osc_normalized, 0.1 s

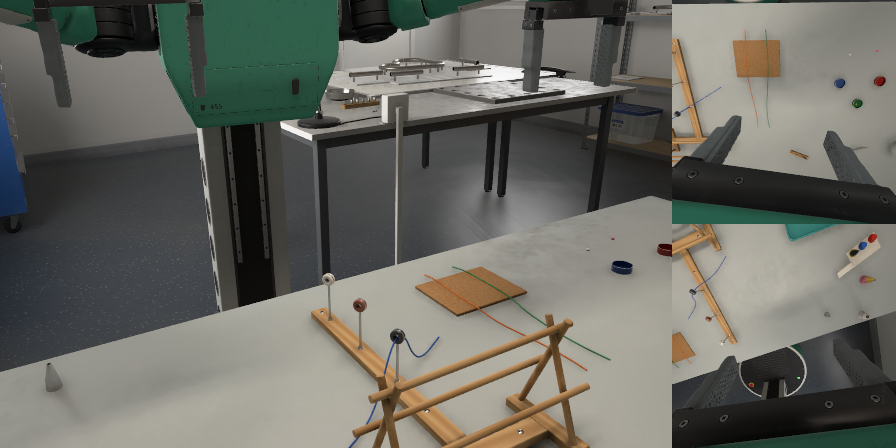R 634 -211 340, 0 0 -100, 0 -100 0, 110. L 604 306 309, 0 0 -100, 2 100 0, 96. Camera 1224 -208 414, -89 29 -36, 32 95 -3

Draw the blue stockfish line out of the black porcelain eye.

[0.000, 0.000, 0.000, 0.000, 0.000, 0.000, -1.00, 0.029, -0.086, -0.064, -0.007, -0.012, -0.079, -0.49]
